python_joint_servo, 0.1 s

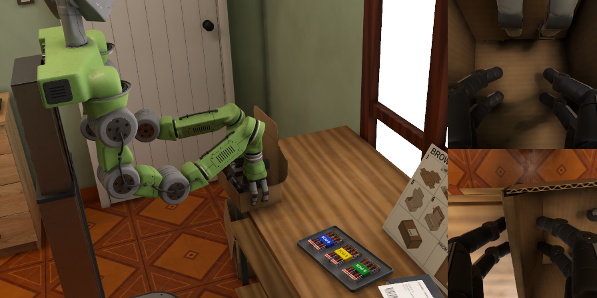R joints -12 -5 54 65 64 -152 -15, 503 -108 819, 0 1 -100, -1 100 1, 32, tips 19 -23 145, 18 25 146, -18 27 146, -18 -21 145. L joints -9 -15 81 29 66 -108 45, 510 0 808, 1 -53 -85, -100 -1 -1, 49, tips 19 33 146, 18 -32 146, -18 -33 147, -18 32 146. Torso joints 641. Base. Camera 39 -1624 1842, 21 86 -46, 96 -28 -8
right.servo_j([-0.206, -0.080, 0.945, 1.132, 1.110, -2.647, -0.265])
right.gripper.move(0.032)
right.move_thumb(0.019, -0.023, 0.145)
right.move_index(0.018, 0.025, 0.146)
right.move_middle(-0.018, 0.027, 0.146)
right.move_ring(-0.018, -0.021, 0.145)
left.servo_j([-0.150, -0.266, 1.418, 0.508, 1.158, -1.890, 0.784])
left.gripper.move(0.049)
left.move_thumb(0.019, 0.033, 0.146)
left.move_index(0.018, -0.032, 0.146)
left.move_middle(-0.018, -0.033, 0.147)
left.move_ring(-0.018, 0.032, 0.146)
torso.move(0.641)
base.move(0.000, 0.000, 0.000)

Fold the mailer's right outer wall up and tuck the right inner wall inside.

right.servo_j([-0.196, -0.085, 0.961, 1.126, 1.120, -2.661, -0.263])
right.gripper.move(0.022)
right.move_thumb(0.019, -0.019, 0.145)
right.move_index(0.018, 0.018, 0.144)
right.move_middle(-0.018, 0.019, 0.145)
right.move_ring(-0.018, -0.017, 0.144)
left.servo_j([-0.150, -0.271, 1.400, 0.509, 1.152, -1.876, 0.768])
left.gripper.move(0.050)
left.move_index(0.018, -0.033, 0.146)
left.move_middle(-0.018, -0.032, 0.147)
left.move_ring(-0.018, 0.043, 0.148)
